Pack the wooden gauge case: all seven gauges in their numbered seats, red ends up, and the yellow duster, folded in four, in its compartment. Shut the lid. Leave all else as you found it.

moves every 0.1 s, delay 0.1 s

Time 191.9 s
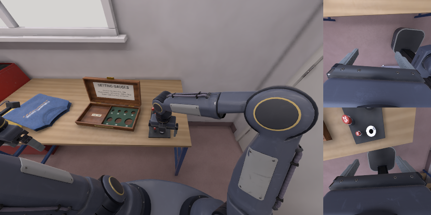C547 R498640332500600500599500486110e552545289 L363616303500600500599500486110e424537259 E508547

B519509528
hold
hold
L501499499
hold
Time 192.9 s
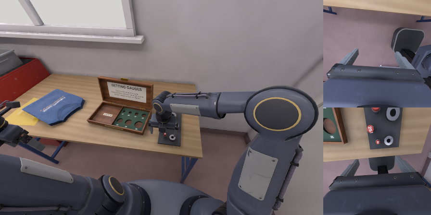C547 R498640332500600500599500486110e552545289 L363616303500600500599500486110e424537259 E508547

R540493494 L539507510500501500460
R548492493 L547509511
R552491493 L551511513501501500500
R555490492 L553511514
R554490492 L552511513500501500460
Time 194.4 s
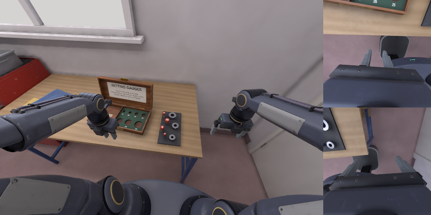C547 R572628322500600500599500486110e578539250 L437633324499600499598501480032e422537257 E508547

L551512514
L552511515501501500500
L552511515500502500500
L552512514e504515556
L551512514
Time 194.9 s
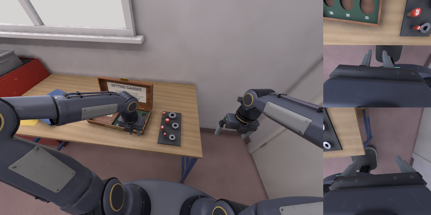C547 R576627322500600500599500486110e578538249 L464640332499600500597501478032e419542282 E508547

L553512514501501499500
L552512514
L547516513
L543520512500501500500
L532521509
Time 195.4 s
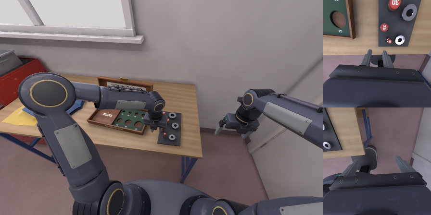C547 R575627322500600500599500486110e578538249 L490647339499600500597501476032e430550307 E508547

L519517505
L509510502501500499500
hold
hold
hold
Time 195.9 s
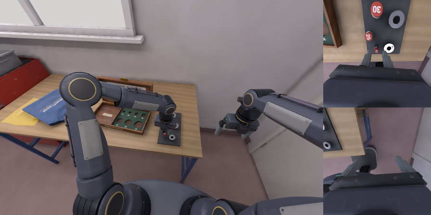C547 R575627321500600500599500486110e578538249 L501654342499600500597501476032e438555316 E508547

hold
hold
L498499499
hold
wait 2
L499507499
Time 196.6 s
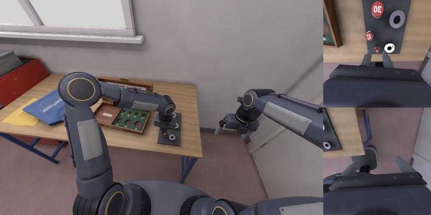C547 R575627322500600500599500486110e578538249 L500654342500600500597500476032e438555316 E508547

L499514499e501508508
L499518499
L499516499
L499510499
hold
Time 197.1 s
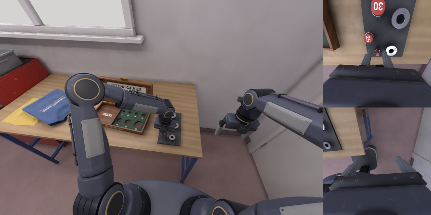C547 R575627321500600500599500486110e578538249 L500660342499600500597501476032e439558319 E508547

hold
L500499499500500500468
hold
hold
L499499500
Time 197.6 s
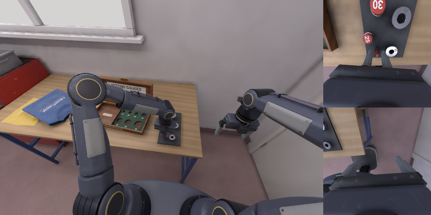C547 R575627321500600500599500486110e578538249 L500661342500600500597500476018e439558319 E508547

hold
hold
hold
hold
L499488499
L499475499
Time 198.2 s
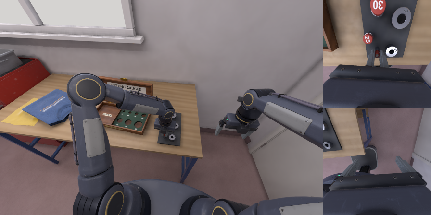C547 R575627322500600500599500486110e578538249 L500661342500600500597500476012e439558319 E508547

L498461501
L493458504
L478468514
L464485524
L457496530e476503497
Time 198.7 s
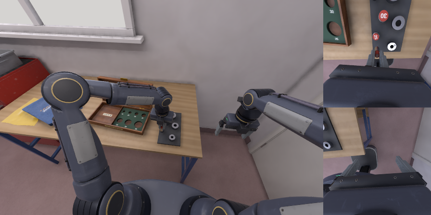C547 R575627322500600500599500486110e578538249 L492644347500600500597500475012e431552311 E508547

L455498532e477505498
L456499531e480506498
L455499530e482506499
L456499530
L456500530
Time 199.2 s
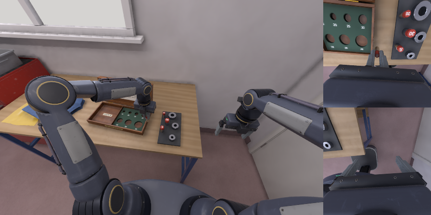C547 R576627321500600500599500486110e578539249 L471644362500600500597500476012e422555310 E508547

L456500530
L456499531
L458499530
L456499530
L456499531e489518510
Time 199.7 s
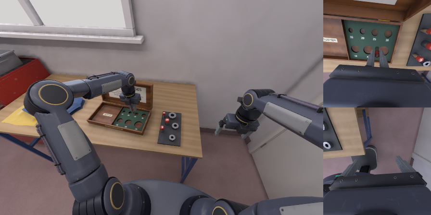C547 R576627321500600500599500486110e578538249 L448644379500600500597500476012e416560312 E508547

L457500530e490520512
L460502527
L466504523
L478512515
L489519508
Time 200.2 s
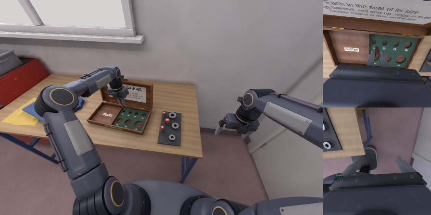C547 R576627321500600500599500486110e578538249 L428645393500600500597500476012e412569318 E508547

L496522503
R500499499 L499520500
L500512499
hold
hold
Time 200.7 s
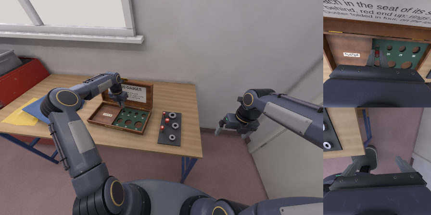C547 R575627321500600500599500486110e578538249 L426655395500600500597500476012e411574321 E508547

hold
hold
hold
L502499498
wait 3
L499503500
L499507500
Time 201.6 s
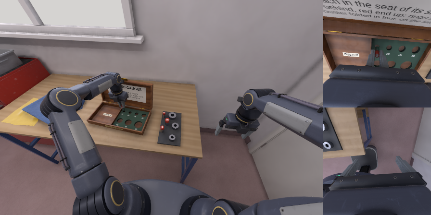C547 R575627321500600500599500486110e578538249 L426655395500600500597500476012e411574321 E508547

L499508500
L500506499
L500505499
L500505499
L500505499
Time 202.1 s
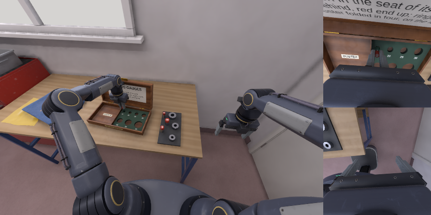C547 R575627321500600500599500486110e578538249 L426658395500600500597500476012e410575322 E508547

L500505499
L500507500
L500506500
hold
L500500500
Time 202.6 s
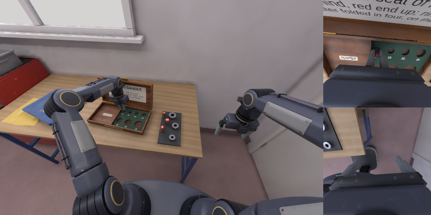C547 R575627321500600500599500486110e578538249 L426662395500600499597500476012e410577323 E508547

L500499500
hold
L500499500501500500510
hold
hold
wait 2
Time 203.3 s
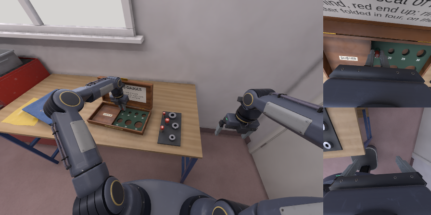C547 R575627322500600500599500486110e578538249 L426662395500600500597500476022e410577323 E508547

hold
L500497499
L500487499
L503477498500500500513
L514472496e504489495
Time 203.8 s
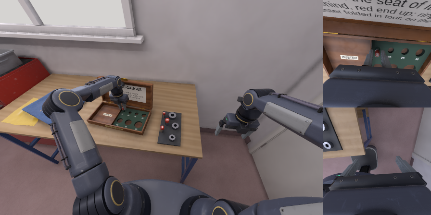C547 R575627321500600500599500486110e578538249 L426659395500600500597500476022e410576322 E508547

L528474492e507488496
L541483489
L548494487
L553499486
L552500486
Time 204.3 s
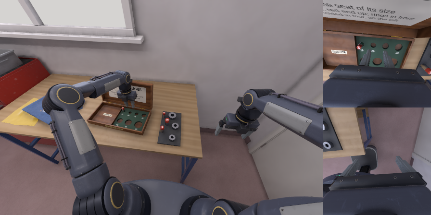C547 R575627321500600500599500486110e578538249 L444650390499600500597501476035e415569321 E508547

L553499486
L552499486
L553499485e521500508
L551500486
L551500486
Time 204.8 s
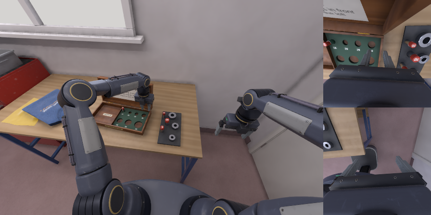C547 R575627321500600500599500486110e578538249 L472650383499600500597501476035e426567323 E508547

L551500487
L551502490
L546504496
L532507505
L515508512
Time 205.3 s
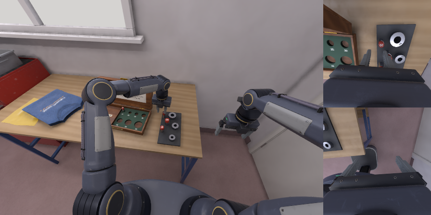C547 R575627321500600500599500486110e578538249 L497652379499600500597501476035e441568328 E508547

L505506510
hold
L499499500
hold
hold
hold
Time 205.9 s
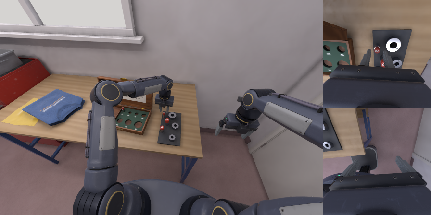C547 R575627321500600500599500486110e578538249 L500654383500600500597501476035e446572331 E508547

hold
L499499500
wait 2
L499500499
hold
L499504498
L500510498
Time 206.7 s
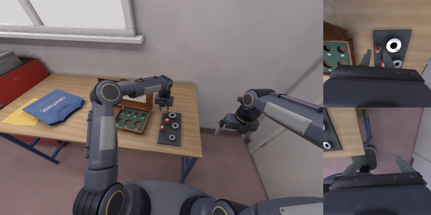C547 R575627321500600500599500486110e578538249 L499654383500600500597500476035e446572331 E508547

L500515498e498509505
L499517498
L499513499
L500505499
hold
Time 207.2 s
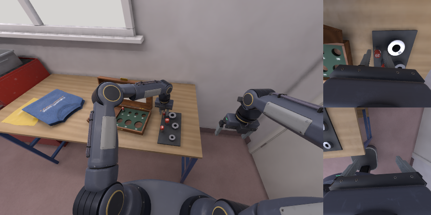C547 R575627321500600500599500486110e578538249 L500661383500600500597500476035e445575333 E508547

hold
L499499499500500500464
hold
hold
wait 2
L500500500
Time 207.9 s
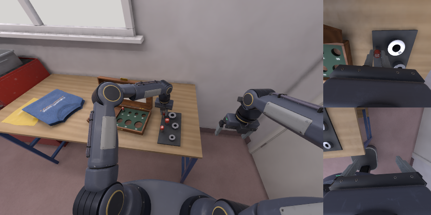C547 R575627321500600500599500486110e578538249 L499661382500600500597500476018e445575333 E508547

hold
hold
hold
hold
L499488499
L498476498
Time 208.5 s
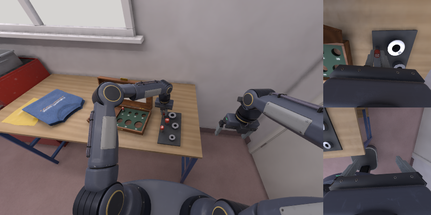C547 R575627321500600500599500486110e578538249 L500661383499600500597500476017e445576333 E508547

L492470491
L482473486
L465484495
L452494507
L444500514
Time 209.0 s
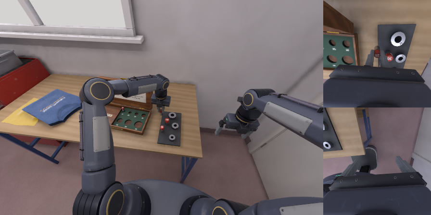C547 R575627321500600500599500486110e578538249 L492650380500600501597501475017e439567327 E508547

L445500514e470503495
L446498513
L444499513
L444499512
L445499511
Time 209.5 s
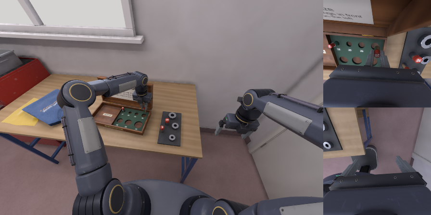C547 R575627321500600500599500486110e578538249 L463650387500600500597500476017e424568323 E508547

L447500509
L454503507
L471509503
L485514501e491510502
L495511500
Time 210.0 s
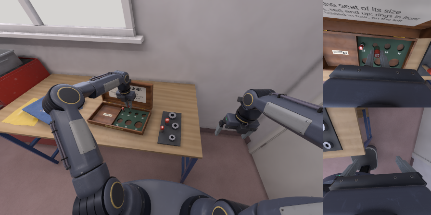C547 R576627321500600500599500486110e578538249 L439652392500600500597500476017e415570321 E508547

hold
hold
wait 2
L500499499
L500501499
L500505498
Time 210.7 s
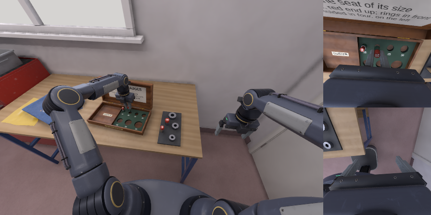C547 R575627321500600500599500486110e578538249 L438655392500600500597501476017e413572321 E508547

L500507498
L500507499
L500506500
L500506499
L500505499
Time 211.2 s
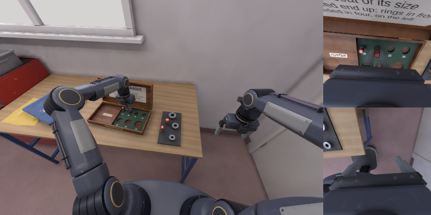C547 R575627321500600500599500486110e578538249 L438658392500600500597500476017e413573322 E508547

L500505499
L500506500
L500505500
L500502500
hold
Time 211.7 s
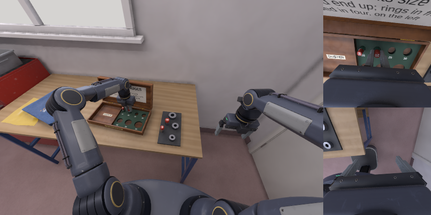C547 R575627321500600500599500486110e578538249 L438662392500600500597500476017e413574323 E508547

hold
L500500500501500500510
L500500500501500500509
hold
hold
hold
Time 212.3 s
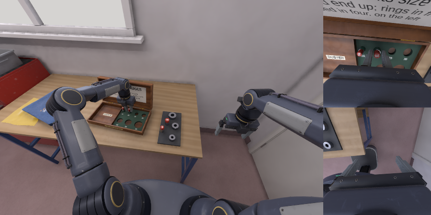C547 R575627322500600500599500486110e578538249 L438662392500600500597500476026e413574323 E508547

hold
L499492498
L500481498
L507473494500500500515
L520473487
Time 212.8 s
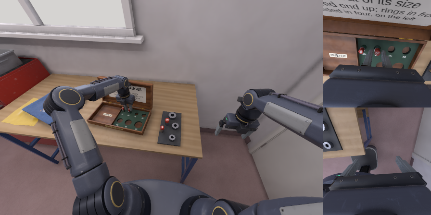C547 R575627321500600500599500486110e578538249 L438657392500600501597501476026e413573322 E508547

L533479478
L541490473
L546497470e511487495
L547499469e512490497
L546499469e514491498
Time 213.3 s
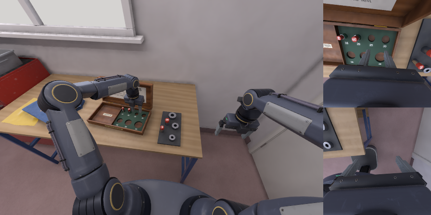C547 R575627321500600500599500486110e578539249 L457651379499600501597501476041e418564317 E508547

L547500469
L547500469
L546499469
L545500469
L544503470
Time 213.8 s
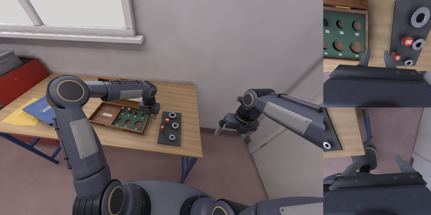C547 R575627322500600500599500486110e578538249 L481651363499600501597501476041e427559317 E508547

L537506475e518502508
L529509481
L517508488
L506504494
L501500498
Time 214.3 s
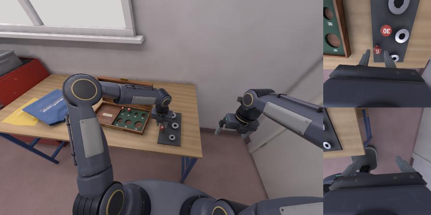C547 R575627322500600500599500486110e578538249 L496654354499600500597501476041e436559319 E508547

hold
hold
L499507499
L499514500
L499516500
L499514499
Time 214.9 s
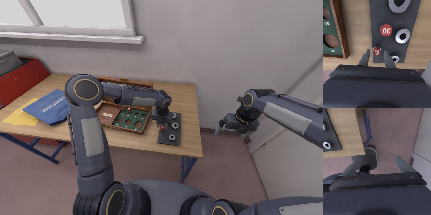C547 R575627322500600500599500486110e578538249 L496657354500600500597500476041e437560321 E508547

L499509499
hold
hold
L500499499500500500460
hold
hold
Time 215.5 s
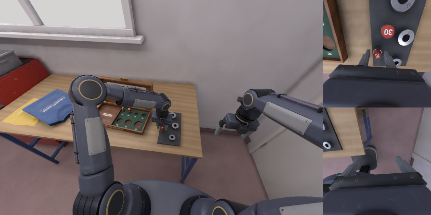C547 R575627321500600500599500486110e578538249 L496661354499600500597501476041e437562322 E508547

hold
hold
hold
hold
hold
L499489499
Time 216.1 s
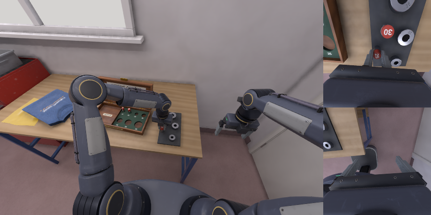C547 R575627322500600500599500486110e578538249 L496661354499600500597501476022e438562322 E508547

L498478501
L490471507
L480472514
L469481522
L463493527
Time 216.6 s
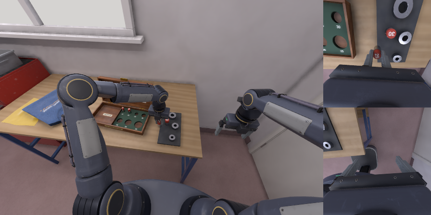C547 R575627322500600500599500486110e578538249 L491650358500600500597500476022e434558318 E508547

L458499530e479508501
L459499531
L459499530
L460499529
L458499530
